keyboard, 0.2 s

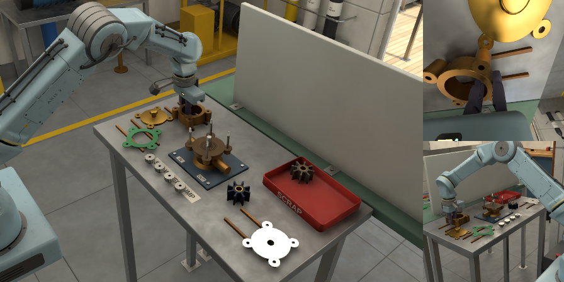R -55 692 1079, 0 100 1, -63 -1 78, 16. Base. Camera 717, 3 60 80, 100 -4 0

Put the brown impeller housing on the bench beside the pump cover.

> z9
